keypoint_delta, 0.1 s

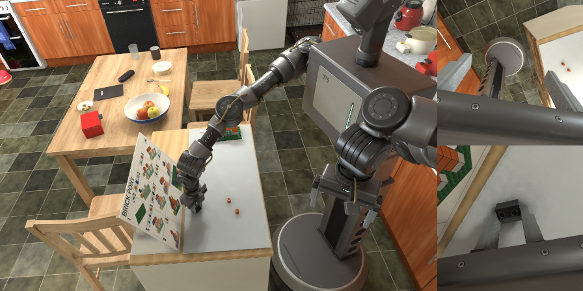R -178 1054 720, 0 100 0, 61 0 79, 31. L 233 616 393, 0 100 0, -86 0 52, 110. Base. Camera 1078, -6 69 72, 100 8 0

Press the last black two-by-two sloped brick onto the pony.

R500500500518500523482500477 L500500500 B500500500
